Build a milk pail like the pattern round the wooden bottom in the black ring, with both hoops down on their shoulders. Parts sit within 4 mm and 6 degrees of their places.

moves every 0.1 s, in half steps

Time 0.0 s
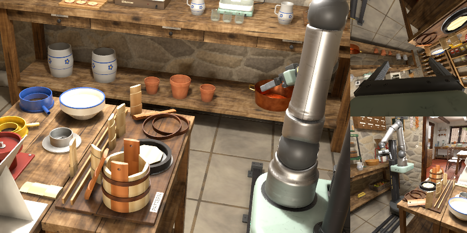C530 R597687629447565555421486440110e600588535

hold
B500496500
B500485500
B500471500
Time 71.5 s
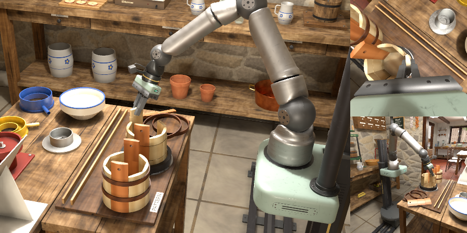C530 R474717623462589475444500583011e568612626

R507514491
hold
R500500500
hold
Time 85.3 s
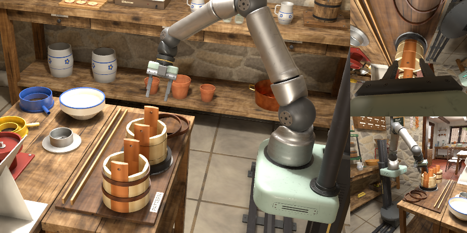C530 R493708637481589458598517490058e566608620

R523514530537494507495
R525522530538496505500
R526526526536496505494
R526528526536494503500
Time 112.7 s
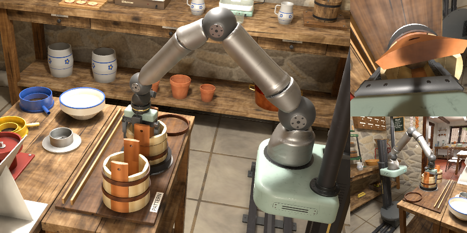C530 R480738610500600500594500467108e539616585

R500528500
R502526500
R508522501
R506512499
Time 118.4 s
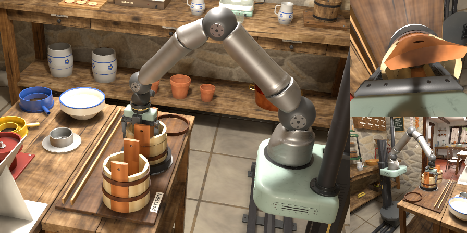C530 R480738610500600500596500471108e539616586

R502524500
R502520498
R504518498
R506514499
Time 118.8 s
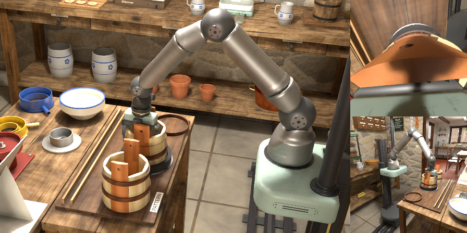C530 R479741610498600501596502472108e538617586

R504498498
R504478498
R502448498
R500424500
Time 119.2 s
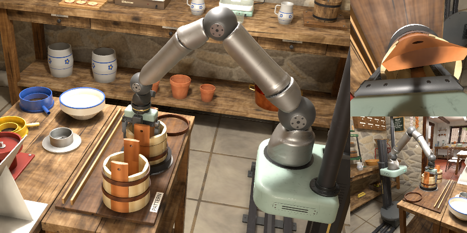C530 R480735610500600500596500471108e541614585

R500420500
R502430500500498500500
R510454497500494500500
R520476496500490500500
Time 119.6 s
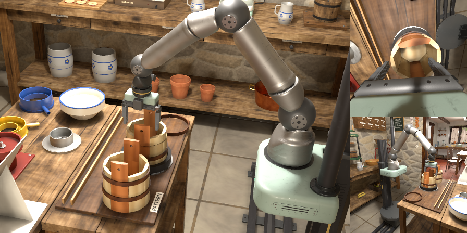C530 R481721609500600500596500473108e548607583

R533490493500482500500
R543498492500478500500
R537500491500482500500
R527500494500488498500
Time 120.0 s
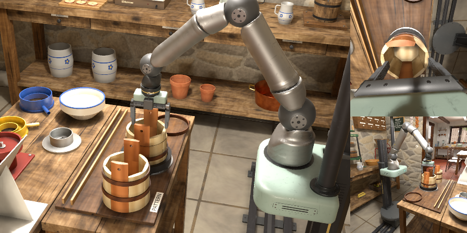C530 R489719608499600500599501487108e555603583

R514500497500494498500
hold
hold
R498488504499502506500
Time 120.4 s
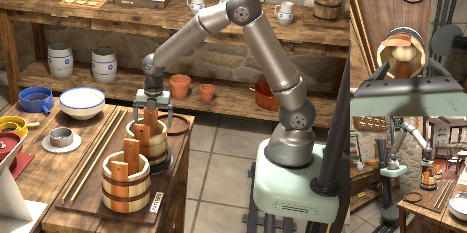C530 R490719607500600500599500490108e556602583

R497470510501504512482
R496446522502506520500
R495430538500508526467
R497434556496506524500
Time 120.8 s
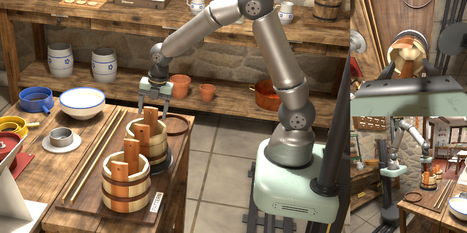C530 R490708612485599501598515485063e566597584

R498452570492504519475
R497490576487502515500
R499526574483500509475
R499560560476500502500
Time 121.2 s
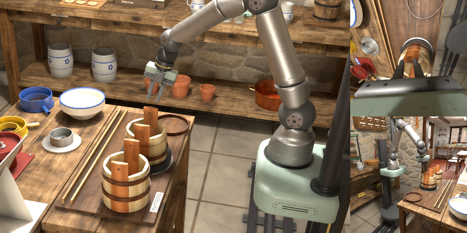C530 R489705629475596492595524482013e567598593

R500582540470498495500
R502586524469496491500
R501580506469496487500
R503568492471496485500
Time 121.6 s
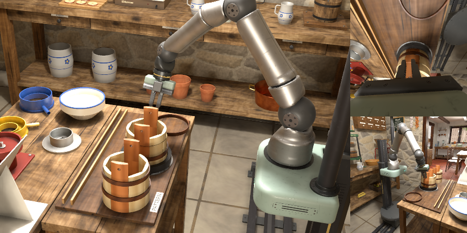C530 R489723634481593469597513480013e555610609

R501556486473496486500
R501538486481498488500
R501522490487498493500
R501510494
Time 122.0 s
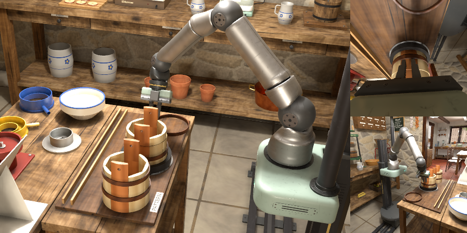C530 R490732631490588454598501481013e548620617

R500504498498500498500
hold
hold
R499512494
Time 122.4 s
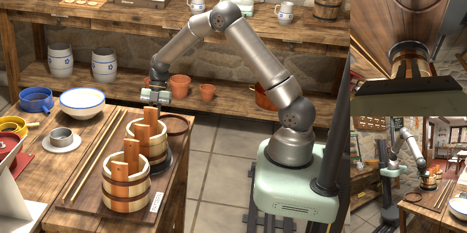C530 R490733631491588454598500481013e547620617

R497524488
R497530486
R499530490
R499524494
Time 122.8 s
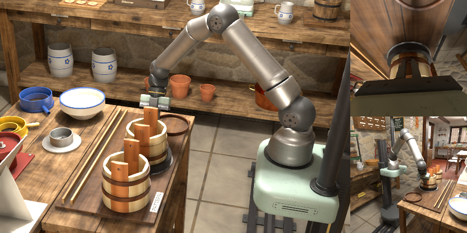C530 R489739629491588454598500481013e545623617

R498520498
R500518500
R500522498
R500516498
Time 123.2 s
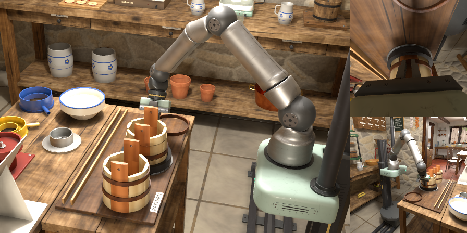C530 R489741629491588454598500481013e544624618

R500512496
R500502496
R500490496
R502472502
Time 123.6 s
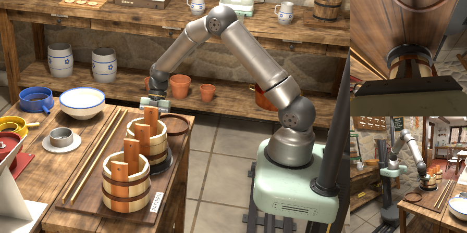C530 R489740629491588453598500481013e545624618

R503460510
R503464514
R501474512
hold
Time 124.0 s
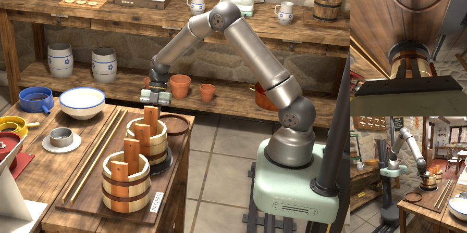C530 R489733631491588454598500481013e547620617

R502496502
hold
R500500500
hold
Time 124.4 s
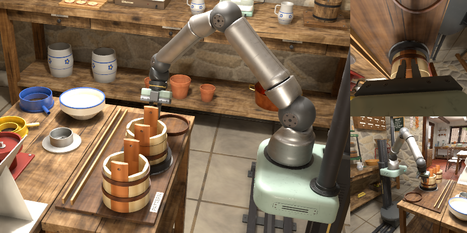C530 R490733631491588454598500481013e547620617

hold
hold
hold
R500484504
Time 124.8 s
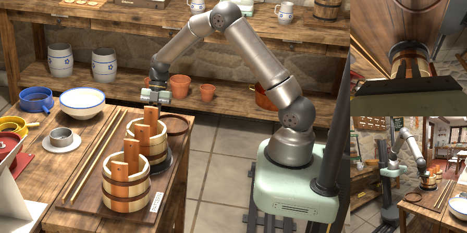C530 R490732631491588454598500481013e547620617

R501464506500500500522
R501440508504500500500
R499424508508498499540
R494416497516494497528
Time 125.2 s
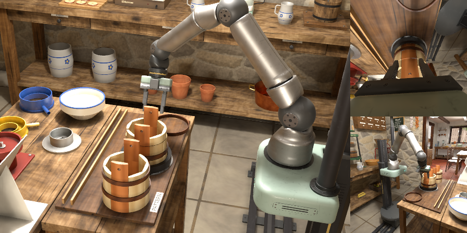C530 R489718633492590458598500482063e551614613

R491420483522492498535
R484440456526490496500
R475466440526490496518
R468496427528490497500
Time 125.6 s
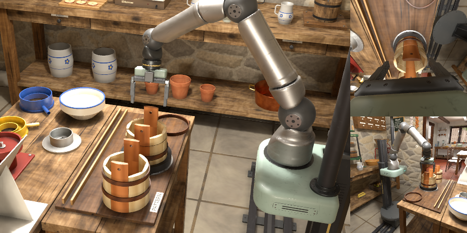C530 R485707622496597476599501489108e555606599

R471522423528490497500
R474542431526490496500
R480550450524492498500
R487546471520494498500
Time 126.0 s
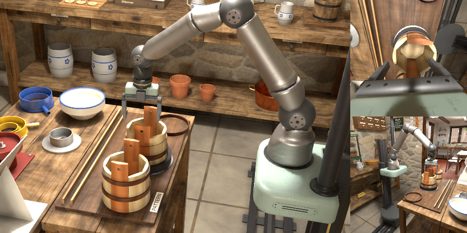C530 R480716609499600496600500496108e551606587

R493534485512496499500
R498518496506498501500
hold
hold
hold
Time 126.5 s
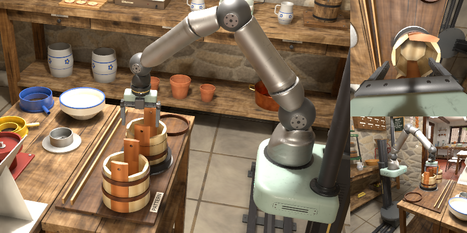C530 R480719608500600500600500498108e549607584

R500520500
R498542500
R498564502
R500574502
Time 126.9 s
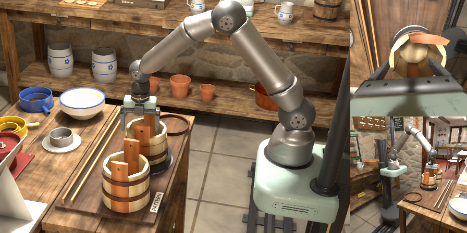C530 R479728608500600500600500498108e544611585

R500568500e468530515
R500554500500500500500
R502540500
R502530500
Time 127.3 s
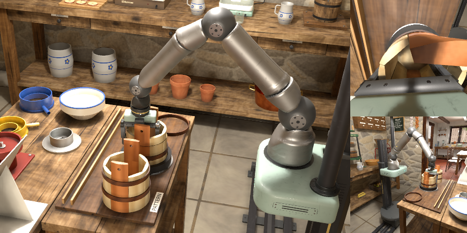C530 R479740608500600500600500498108e539616587

R502518500
R504512500
R504496500
R504474500
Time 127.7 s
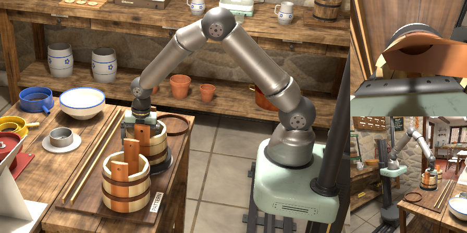C530 R479741608498600500600502498108e539616587

R500440500
R500418500
R500420500
R500432500
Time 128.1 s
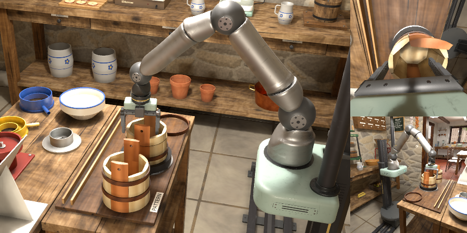C530 R479725608500600500600500498108e546610585

R506458499500506500500
R514482497500514500500
R523494494500522498500
R529498493500528500500
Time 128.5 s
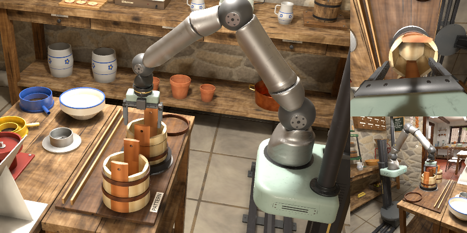C530 R482719608500600500599500488108e550606583

R533500493500530500500
R533500495500530500500
R524500496500522500500
R516500497500514500500
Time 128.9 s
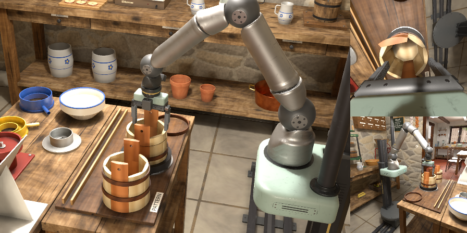C530 R489719606500600500595501468108e554603581

R506500499500508500500
hold
R500500500
hold
hold
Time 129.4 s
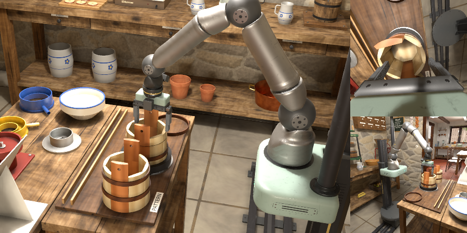C530 R490719606500600500593501464108e555603580

R502500502500494500500
R502500502500486500500
R502500504500480500500
R504500504500474500500
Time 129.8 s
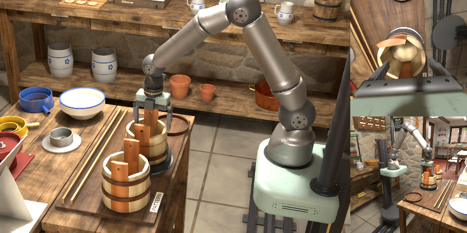C530 R490719607500600500597501476108e555602581

R504500504500476500500
R504504502500480500500
R502520502500488500500
R500538500
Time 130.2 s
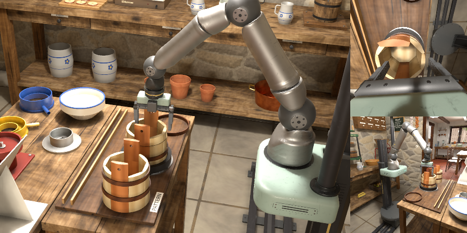C530 R491722607499600500599501488108e555603583

R498558500
R500572500
R500570500
R500558500
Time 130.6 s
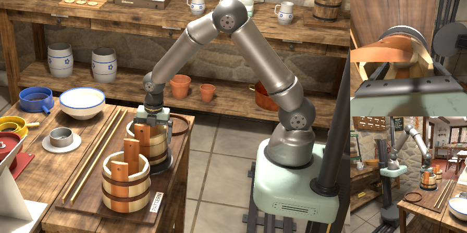C530 R491737607500600500599500488108e547609585

R500544500
R500530500
R498516500500498500500
R498512500
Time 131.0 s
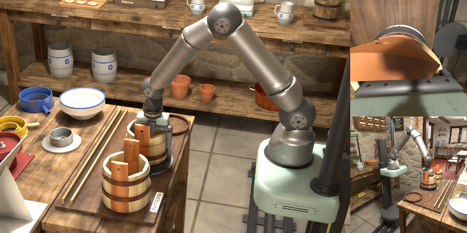C530 R491741607502600500599498488108e543612586

R498498500
R498480500
R500450500
R500428500
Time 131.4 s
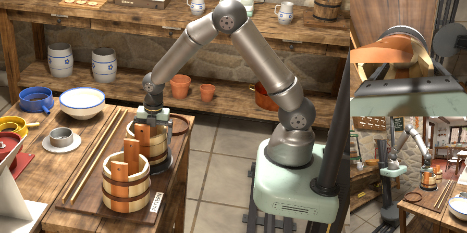C530 R491734607500600500599500489108e546609585

R500424500
R498430502500502500500
R492448501500504500500
R482468502500506500500
